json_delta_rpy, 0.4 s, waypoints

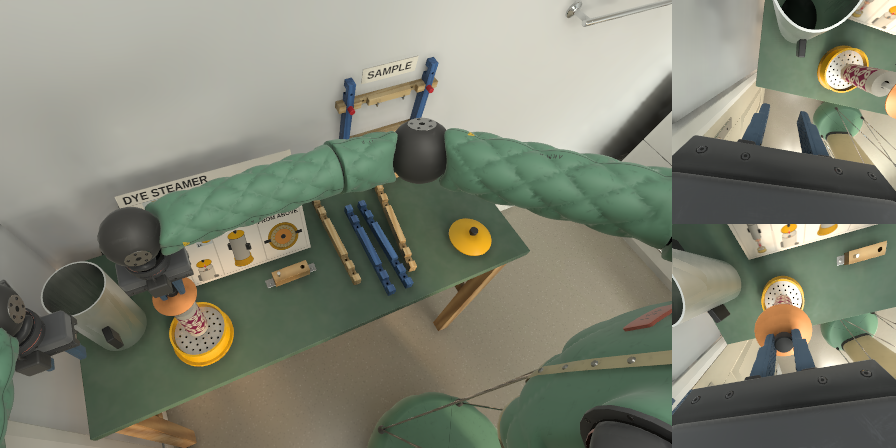R 683 435 298, 0 0 -100, -23 -97 0, 23. L 667 633 312, -1 0 -100, -22 -97 0, 40. Base. Camera 279 400 1051, 39 -36 -85, -60 -80 6

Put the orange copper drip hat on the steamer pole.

{"right": {"position": {"x": 0.5, "y": 0.1, "z": -19.7}, "rotation": {"roll": 0.0, "pitch": 0.0, "yaw": 0.2}, "grip": 0.00}, "left": {"position": {"x": 0.4, "y": -0.7, "z": 0.2}, "rotation": {"roll": -0.3, "pitch": -0.4, "yaw": 0.1}}, "base": {"forward": 0.0, "left": -0.4, "turn_left": 0.0}}
